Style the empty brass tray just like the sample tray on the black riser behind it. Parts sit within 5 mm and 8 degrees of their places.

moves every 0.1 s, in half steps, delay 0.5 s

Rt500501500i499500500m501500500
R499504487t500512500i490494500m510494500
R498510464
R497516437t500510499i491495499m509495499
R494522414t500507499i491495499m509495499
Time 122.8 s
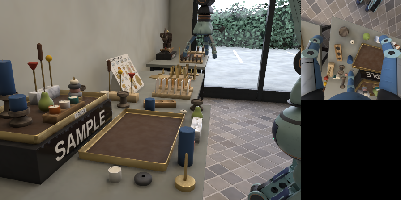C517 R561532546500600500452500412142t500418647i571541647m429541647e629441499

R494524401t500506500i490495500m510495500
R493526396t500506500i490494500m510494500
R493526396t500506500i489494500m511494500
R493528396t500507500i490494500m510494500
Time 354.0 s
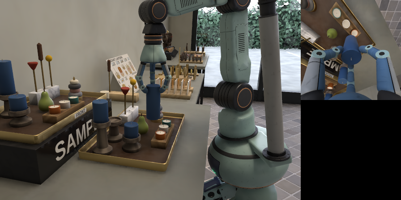C517 R499551457501600499503499400044t500471646i527516646m474515646e575474496

R441526511
R472534503
R493522501
R500506500
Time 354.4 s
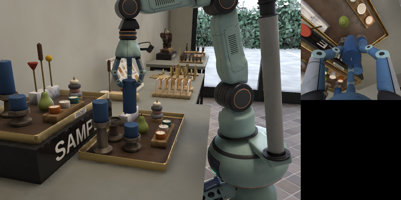C517 R477548463501600499502499400044t500471646i527516646m474515646e560477489

R500500500
hold
hold
hold
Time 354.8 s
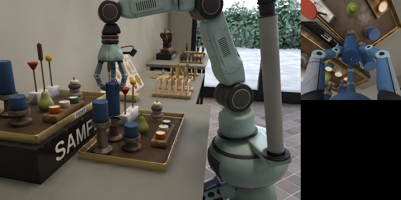C517 R464553465501600500502500400044t500471646i527516646m474515646e548481486

hold
R501506498
R502514496
R502516496i485490494m516492494
R501514498
R500512500
R502512501
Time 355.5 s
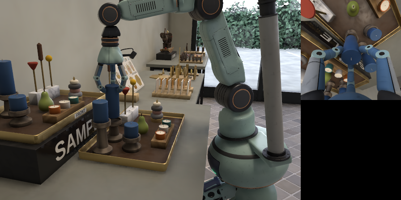C517 R464554466500600500502500400044t500471646i527516646m474515646e548481486

hold
hold
hold
R498502499t500509497i488493496m512494496
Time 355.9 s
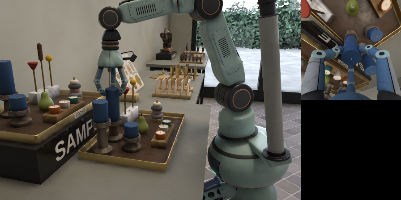C517 R464557465500600500502500400044t500471646i527516646m475515646e548482486

Rt500503499i496497499m504498499
R500502500t500499500i501500500m499501500
Rt500497500i503502500m497502500
Rt500495500i504502500m496502500
Rt500494500i505503500m494503500
Ri502501500m496502500
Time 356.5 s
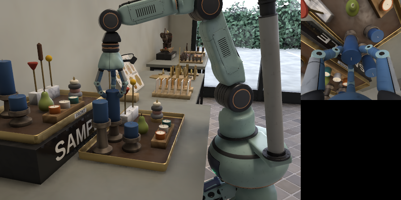C517 R464559465500600500502500400045t500470646i528516646m474515646e548482486

hold
hold
hold
R500476500
R500450504
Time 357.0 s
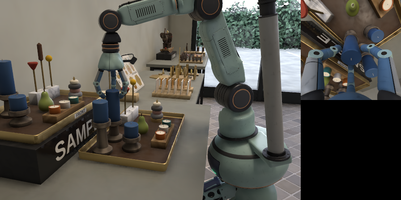C517 R464559465500600500502500400056t500464646i532518646m469518646e548482486

R496438529501500503500
R489440559503500503500
R484458585504500506500
R482478599505500509500
R483488608507500510500
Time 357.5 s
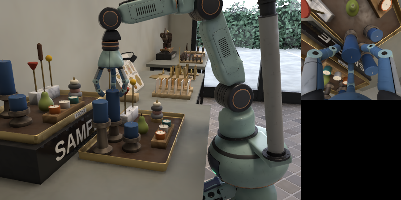C517 R464555465500600500502500400058t500463646i532518646m468519646e548482486

R484490609509500510500
R483492608509500510500
R483494608508500512500
R480494609510500513500
